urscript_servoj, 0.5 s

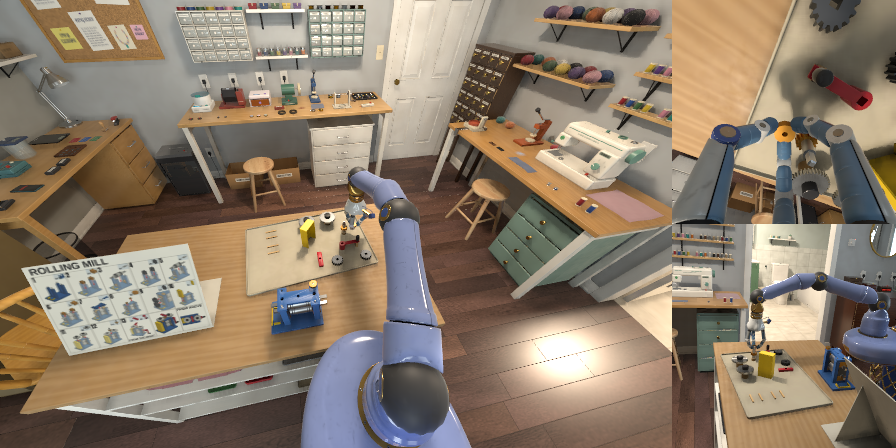R joints 18 70 33 47 -33 69 -85, 693 -63 66, 1 0 -100, -3 100 0, 18, tips 0 -16 146, 15 9 146, -16 9 146. Torso joints 579. Base. Camera 19 137 785, 69 -12 -72, -17 -98 0
servoj([0.3113, 1.2294, 0.5680, 0.8203, -0.5748, 1.2026, -1.4783])
rq_move(222)
set_thumb([0.000, -0.016, 0.146])
set_index([0.015, 0.009, 0.146])
set_middle([-0.016, 0.009, 0.146])
set_torso([0.579])
set_base([0.000, 0.000, 0.0000])

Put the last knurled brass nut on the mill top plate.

servoj([0.3187, 1.1902, 0.5733, 0.8657, -0.5724, 1.1998, -1.4802])
rq_move(248)
set_thumb([0.000, -0.006, 0.142])
set_index([0.001, 0.001, 0.139])
set_middle([-0.004, 0.002, 0.140])
